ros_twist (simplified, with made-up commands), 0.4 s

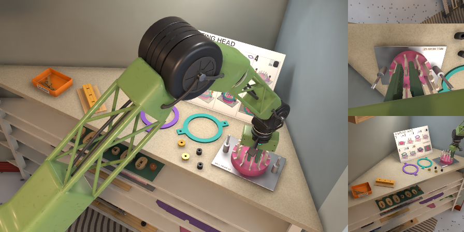R 913 -209 76, 0 0 -100, -46 89 0, 14. Camera 142 -465 1004, 56 44 -70, 66 -75 5

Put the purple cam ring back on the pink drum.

twist: {linear: {x: 0.000, y: 0.000, z: 0.020}, angular: {x: 0.00, y: 0.00, z: 0.00}}
gripper: {position: 0.014}
